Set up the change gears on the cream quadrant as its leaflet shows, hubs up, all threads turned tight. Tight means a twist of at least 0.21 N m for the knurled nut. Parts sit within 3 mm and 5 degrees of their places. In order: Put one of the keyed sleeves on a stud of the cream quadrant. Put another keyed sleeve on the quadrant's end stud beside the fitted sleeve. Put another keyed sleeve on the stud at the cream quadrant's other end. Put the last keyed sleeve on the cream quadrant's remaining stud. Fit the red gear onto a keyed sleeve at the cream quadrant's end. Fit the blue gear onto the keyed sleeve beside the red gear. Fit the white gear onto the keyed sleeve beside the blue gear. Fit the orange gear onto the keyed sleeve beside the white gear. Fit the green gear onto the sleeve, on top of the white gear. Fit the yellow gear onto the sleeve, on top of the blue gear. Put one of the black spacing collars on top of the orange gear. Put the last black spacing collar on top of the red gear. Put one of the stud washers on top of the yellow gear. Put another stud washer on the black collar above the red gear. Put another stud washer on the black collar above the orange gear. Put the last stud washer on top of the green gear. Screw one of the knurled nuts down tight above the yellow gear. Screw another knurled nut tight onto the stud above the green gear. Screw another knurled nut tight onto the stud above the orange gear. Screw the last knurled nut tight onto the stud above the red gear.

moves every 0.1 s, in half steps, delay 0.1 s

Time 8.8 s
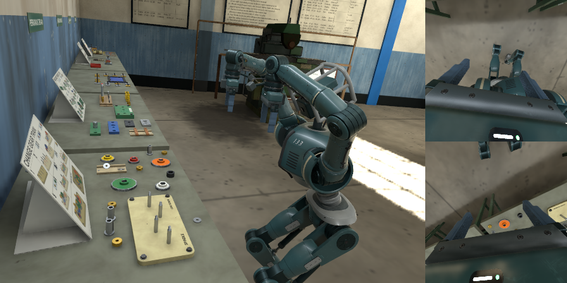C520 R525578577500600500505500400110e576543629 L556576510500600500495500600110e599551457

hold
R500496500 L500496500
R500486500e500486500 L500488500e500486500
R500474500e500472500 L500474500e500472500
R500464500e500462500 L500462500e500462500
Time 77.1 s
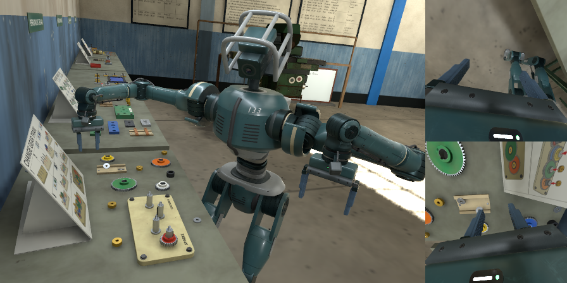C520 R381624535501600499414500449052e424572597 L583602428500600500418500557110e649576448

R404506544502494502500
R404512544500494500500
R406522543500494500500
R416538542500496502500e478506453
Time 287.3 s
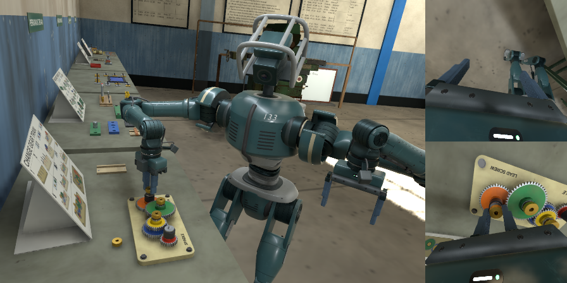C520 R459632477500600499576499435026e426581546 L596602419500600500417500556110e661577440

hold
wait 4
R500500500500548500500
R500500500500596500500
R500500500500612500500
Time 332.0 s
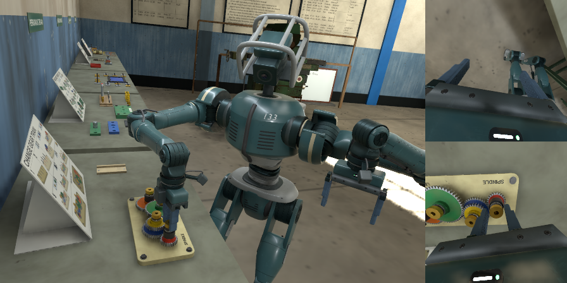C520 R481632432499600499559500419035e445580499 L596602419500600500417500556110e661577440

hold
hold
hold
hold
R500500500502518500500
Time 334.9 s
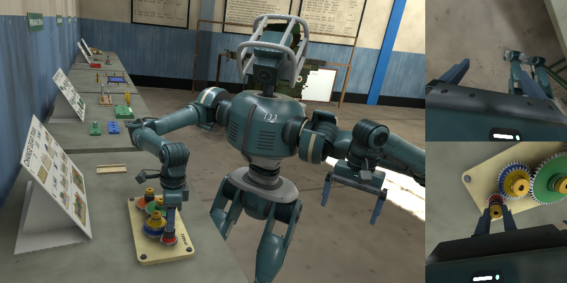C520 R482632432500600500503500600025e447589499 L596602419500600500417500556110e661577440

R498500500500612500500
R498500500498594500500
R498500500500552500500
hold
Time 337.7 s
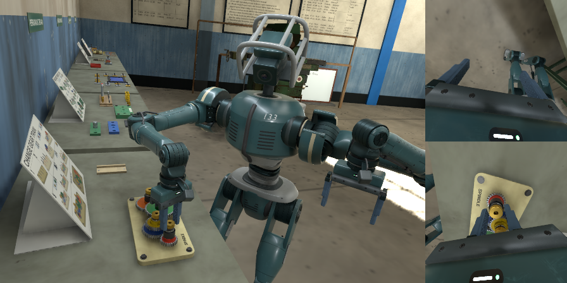C520 R482632432500600500450500413035e446582498 L596602419500600500417500556110e661577440

R500500500500388500500
R500500500500388500500
R500500500500388502500
R500500500500392502480
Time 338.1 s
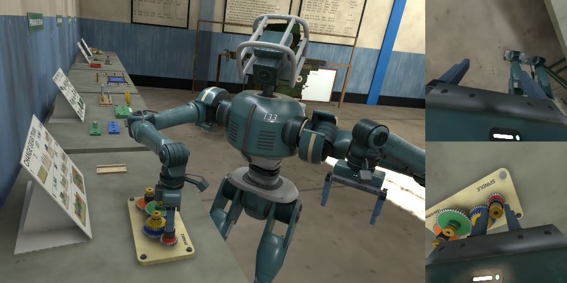C520 R481632432500600500533500406035e445581498 L596602419500600500417500556110e661577440

R500500500500426500500
hold
R500500500500496500500
R500500500500502500500
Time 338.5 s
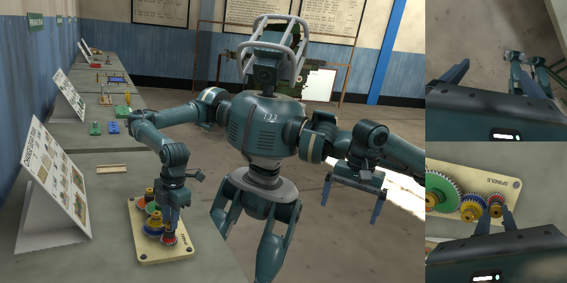C520 R481632432499600499570500428025e445580498 L596602419500600500417500556110e661577440

R500500500500538500500
R500500500500584500500
R500500500500606500500
R500500500500612500500
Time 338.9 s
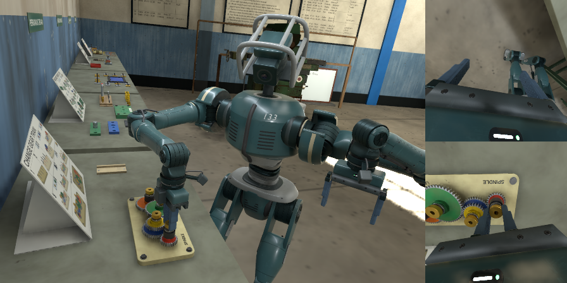C520 R481632432499600500544500410025e445580498 L596602419500600500417500556110e661577440

R500500500500612498500
R500500500500612498500
R500500500500612500500
R500500500500612500500
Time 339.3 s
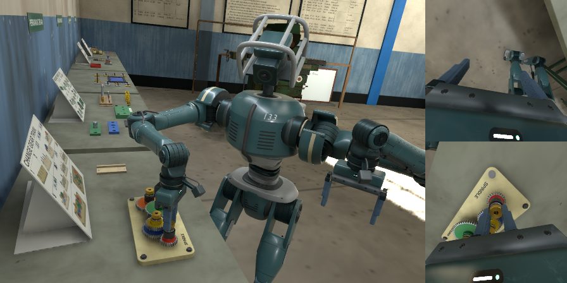C520 R481632432500600500452500412025e446582498 L596602419500600500417500556110e661577440

R500500500500612500500
R500500500500614500500
R500500500500612500500
R500500500500612500500
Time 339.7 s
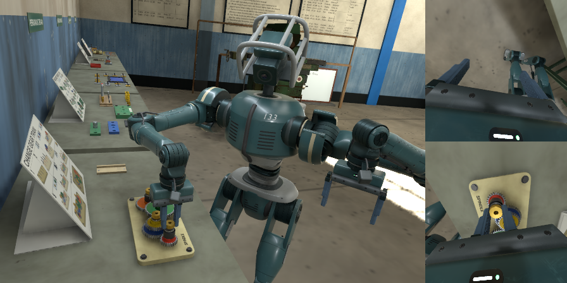C520 R482632432500600500402500479025e446584498 L596602419500600500417500556110e661577440

R500500500500612500500e502518502
R500500500500612500500
R500500498500612500500
R500500498500612500500
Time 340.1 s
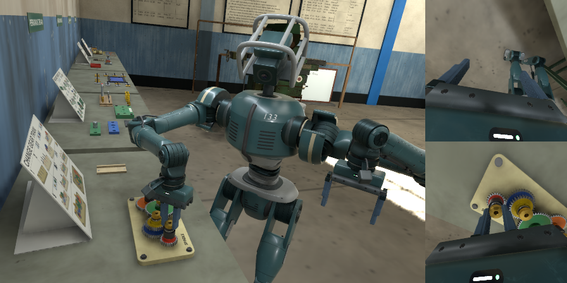C520 R482632432501600500420501560025e446587499 L596602419500600500417500556110e661577440

R500500500498612500500
R500500500498612500500
R500500500500612500500
R500500500500612500500
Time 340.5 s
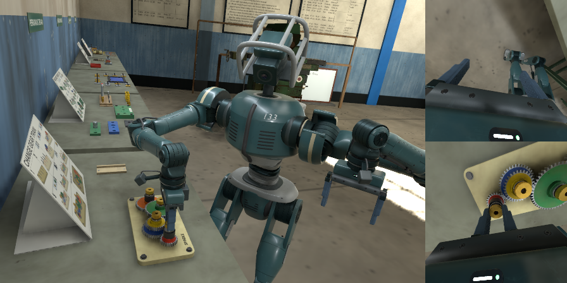C520 R482632432500600499483501598025e447588499 L596602419500600500417500556110e661577440

R500500500500612500500
R500500500500608500500
R500500500500576500500
R500500500500530500500
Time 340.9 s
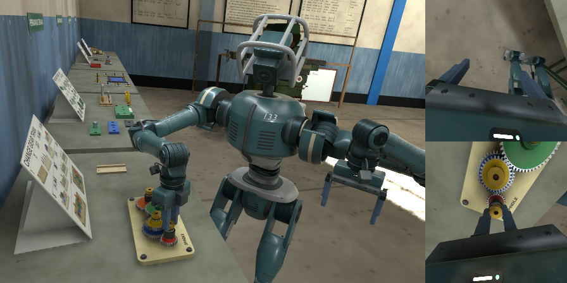C520 R482632432500600499567500574025e448591499 L596602419500600500417500556110e661577440

hold
hold
R500500500500500500510
hold
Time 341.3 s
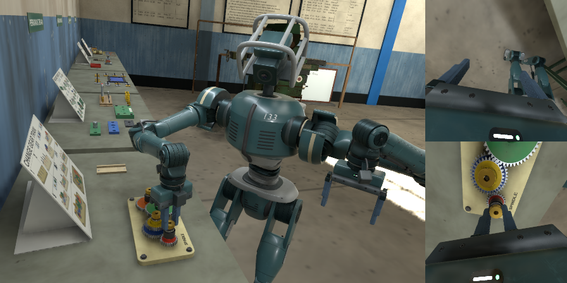C520 R482632432500600499572500570027e448591499 L596602419500600500417500556110e661577440

hold
hold
R500500500500482500500
R500500500500438500500
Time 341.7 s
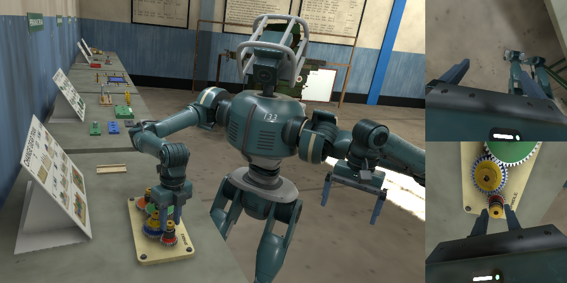C520 R482632432500600499570500571035e448591499 L596602419500600500417500556110e661577440

R500500500500402500500
R500500500500390500500
R500500500500388500500
R498500500500388500500
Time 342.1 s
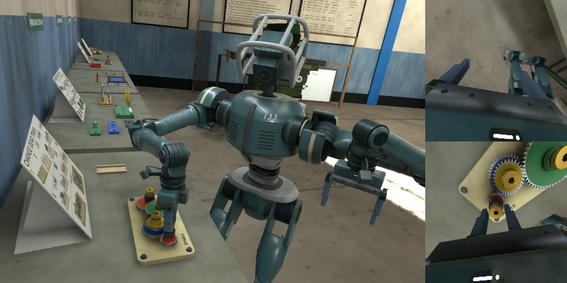C520 R482632432500600499495501600035e447588499 L596602419500600500417500556110e661577440

R498500500500390500500
R500498500500390500500
R500500500500388500500
R500500500500386500500
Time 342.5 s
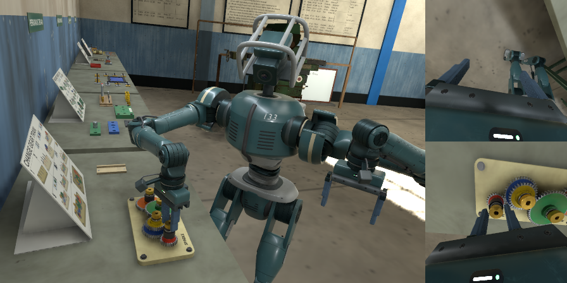C520 R482632432500600500429500570035e446586499 L596602419500600500417500556110e661577440

R500500500500388500500
R500500500500388500500
R500500500500388500500
R500500500500388500500
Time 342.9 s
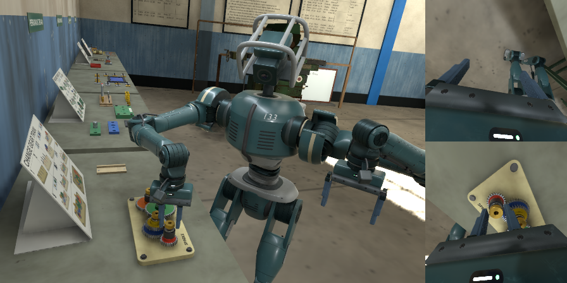C520 R482632432500600500400500491035e446584498 L596602419500600500417500556110e661577440

R500500500500390500500
R500500500500388500500
R500500500500386500500
R500500500500388500500
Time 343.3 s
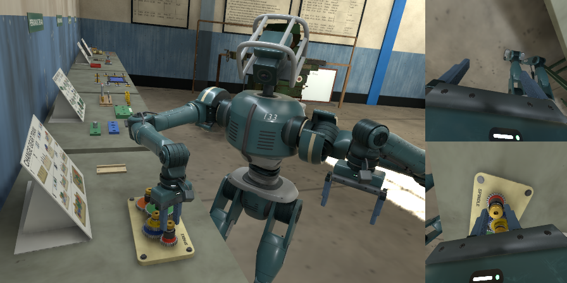C520 R482632432500600500441500419035e446583498 L596602419500600500417500556110e661577440

R500500500500388500500
R500500500500388500500
R500500500500388500500
R500500500500388500500
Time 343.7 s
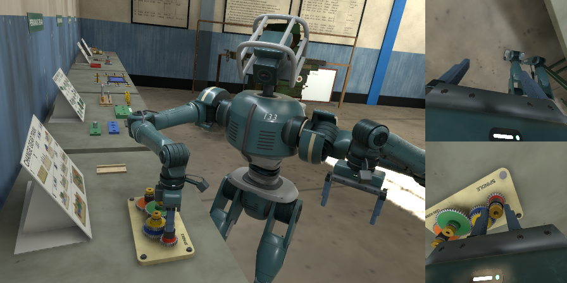C520 R481632432500600499523500403035e445581498 L596602419500600500417500556110e661577440

R500500500500406500480
R500500500500450500500
hold
hold
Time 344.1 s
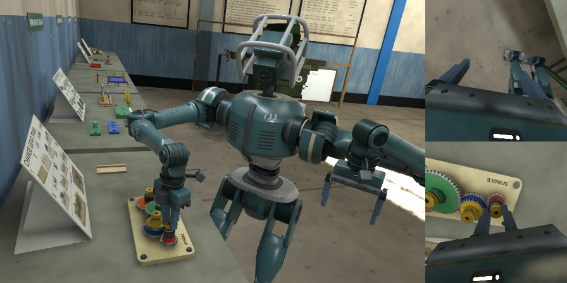C520 R481632432500600499570500429026e445580499 L596602419500600500417500556110e661577440

hold
hold
R500500500500518500500
R500500500500562500500
R500500500500598500500
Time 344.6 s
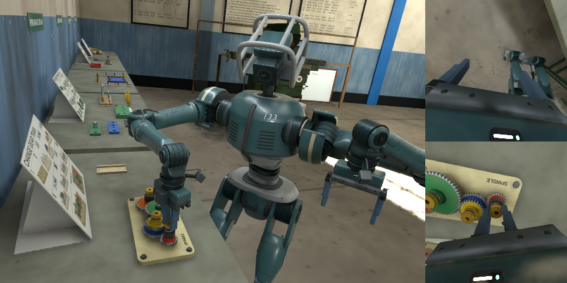C520 R481632432500600499561500421025e445580499 L596602419500600500417500556110e661577440

R500500500500610500500
R500500500500612500500
R500500500500612500500
R500500500500612500500
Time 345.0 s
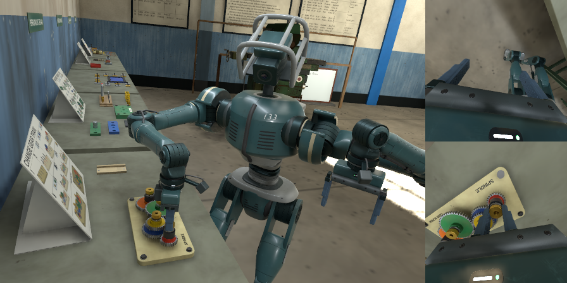C520 R481633432499600500482500402025e446582498 L596602419500600500417500556110e661577440

R500500500500612498500
R500500500500612498500
R500500500500612500500
R500500500500612500500
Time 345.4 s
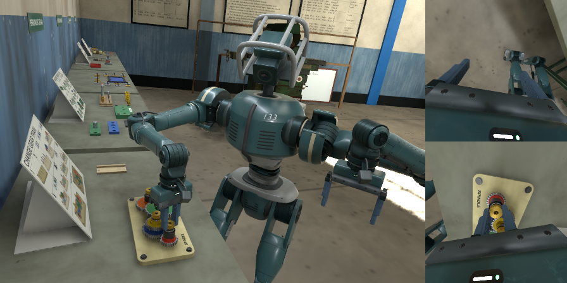C520 R481633432500600500414500449025e446583498 L596602419500600500417500556110e661577440

R500500500500612500500
R500500498500614500500
R500500498500612500500
R500500498500612500500
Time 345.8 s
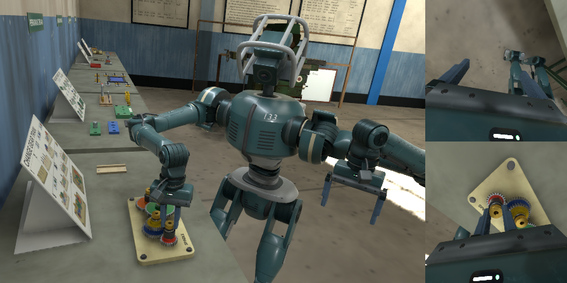C520 R482633432500600500402500521025e446584498 L596602419500600500417500556110e661577440

R500500498498612500500
R500500498498612500500e502516502
R500500500500612500500
R500500500500612500500
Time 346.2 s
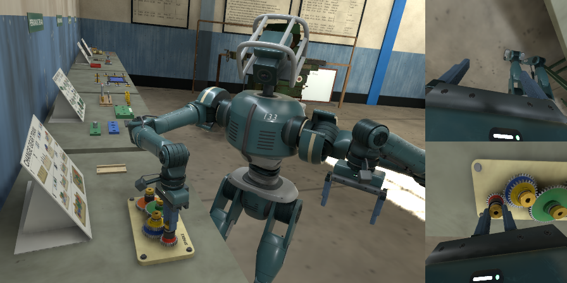C520 R482633432500600500462500593025e447588499 L596602419500600500417500556110e661577440

R500500500498612500500
R500500500498612500500
R498500500500612500500
R498500500500594500500
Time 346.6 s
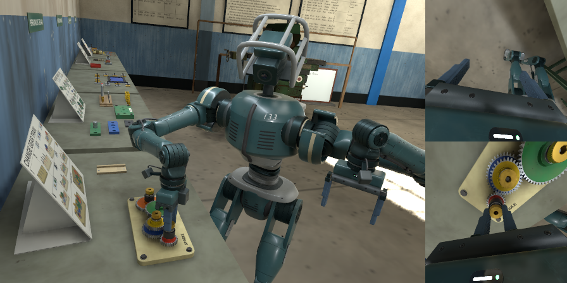C520 R482633432500600499545500589025e447590499 L596602419500600500417500556110e661577440

R500500500500552500500
hold
hold
R500500500500500500510
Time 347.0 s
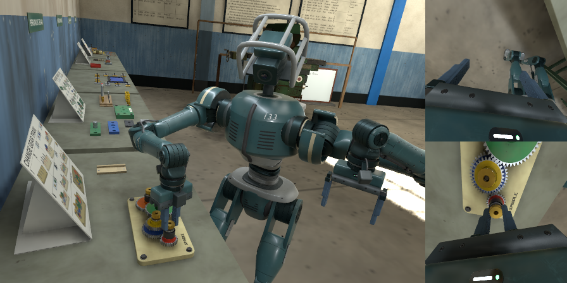C520 R482633432500600499572500570025e447591498 L596602419500600500417500556110e661577440

hold
hold
hold
R500500500500496500500
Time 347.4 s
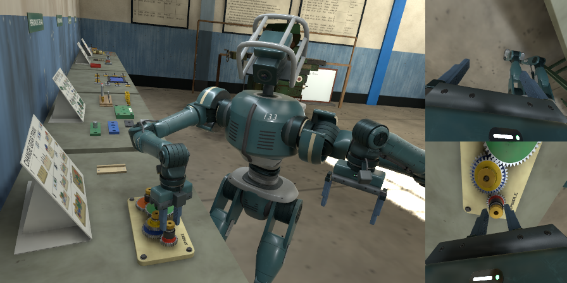C520 R482633432500600499572500569035e447591498 L596602419500600500417500556110e661577440

R500500500500460500500
R500500500500416500500
R500500500500394500500
R500500500500388500500
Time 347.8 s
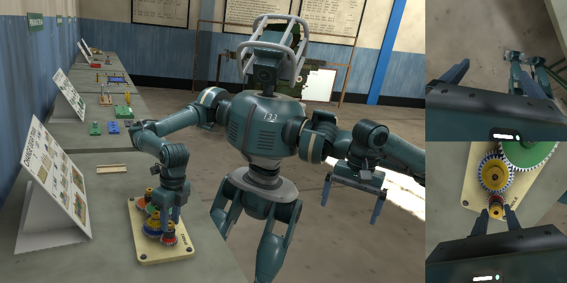C520 R482633432500600500537500593035e447589499 L596602419500600500417500556110e661577440

R500500500500390500500
R500500500500388500500
R498498500500388500500
R498500500500388500500
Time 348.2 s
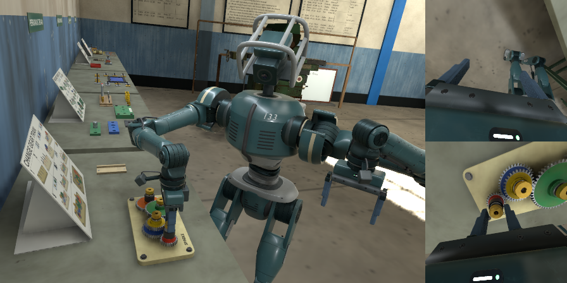C520 R482633432500600500454500589035e446586499 L596602419500600500417500556110e661577440

R500500500500388500500
R500500500500388500500
R500500500500386500500
R500500500500388500500
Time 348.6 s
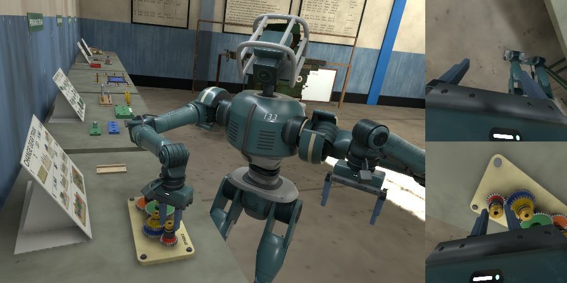C520 R481633432500600500403500523035e446584498 L596602419500600500417500556110e661577440

R500500500500390500500
R500500500500388500500
R500498500500388500500
R500498500500388500500
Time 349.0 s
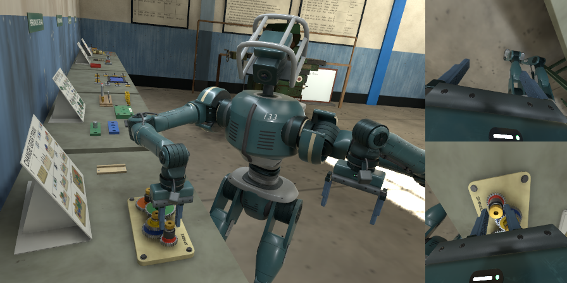C520 R481633432500600500419500442035e446583498 L596602419500600500417500556110e661577440

R500500500500388500500
R500502500500388500500
R500500500500388500500
R500500500500386500500
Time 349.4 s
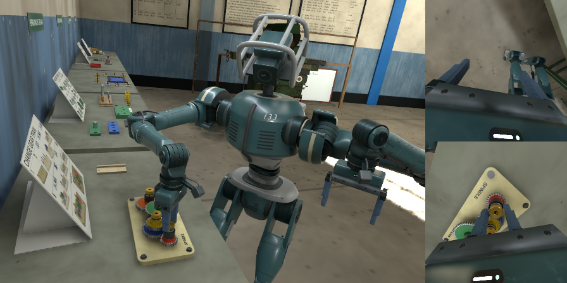C520 R481633432500600500490500401035e445581499 L596602419500600500417500556110e661577440

R500500500500386500500
R500500500500392500480
R502500500500426500500
R502500500500472500500
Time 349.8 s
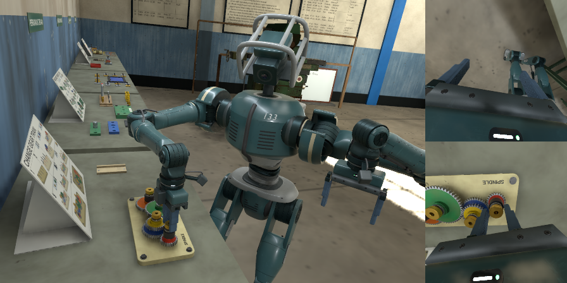C520 R481633432500600499560499420031e445580499 L596602419500600500417500556110e661577440

hold
R500500500502502500500
R500500500502538500500
R500500500500584500500
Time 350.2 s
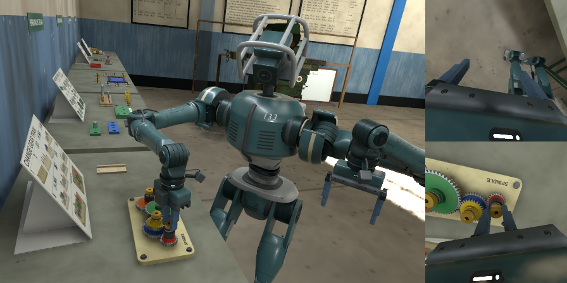C520 R481633432500600500567500426025e445580499 L596602419500600500417500556110e661577440

R500500500500608500500
R500500500500612500500
R500500500500612500500
R500500500500612500500
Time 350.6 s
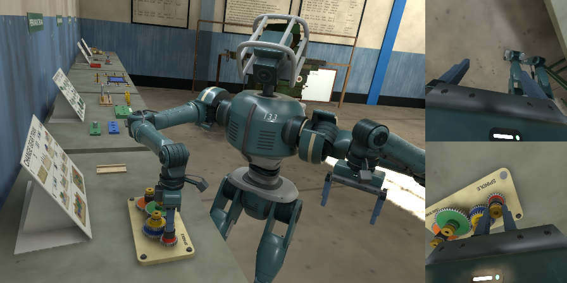C520 R481633432500600500492500400025e445581499 L596602419500600500417500556110e661577440

R500500500500612500500
R500500500500612500500
R500500500500612500500
R500500500500612500500
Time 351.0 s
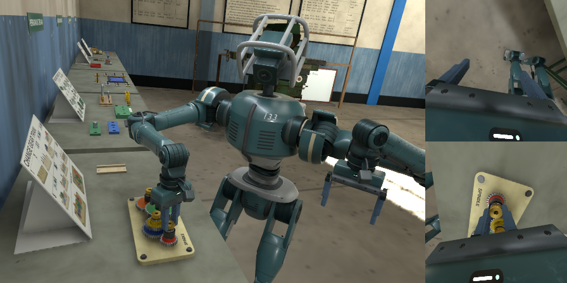C520 R481633432500600500420500440025e446583499 L596602419500600500417500556110e661577440

R500500500500612500500
R500500498500614500500
R500500498500614500500e504518499
R500500498500612500500
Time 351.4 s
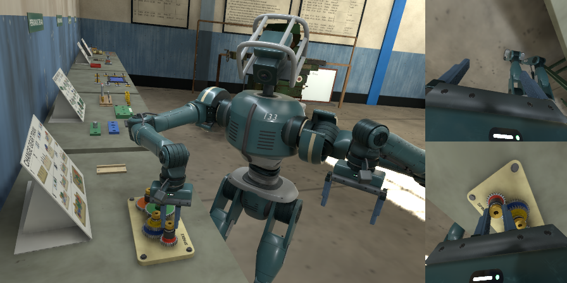C520 R482633432500600500402500521025e446585499 L596602419500600500417500556110e661577440

R500500498500614500500
R500500498500612500500
R500500498498614500500
R500500498498614500500
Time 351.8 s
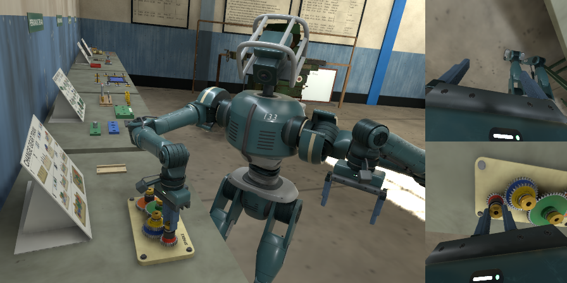C520 R482633432500600500452500588025e447588499 L596602419500600500417500556110e661577440

R500500500500612500500
R498500500500612500500
R498500500498610500500
R498500500498610500500
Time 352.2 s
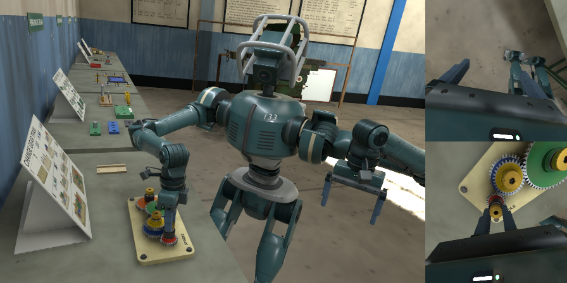C520 R482633432500600500525500597025e447589499 L596602419500600500417500556110e661577440

R500500500500574500500
R500500500500528500500
hold
hold
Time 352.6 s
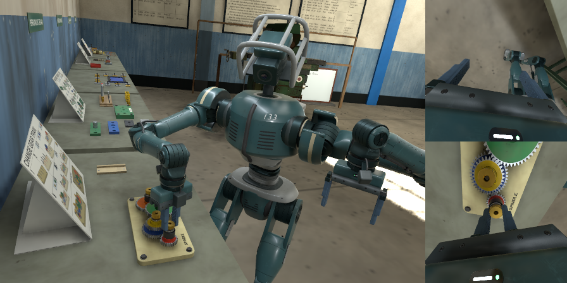C520 R482633432500600499572500570025e448591499 L596602419500600500417500556110e661577440

R498500500500500500510
hold
R500500500
hold
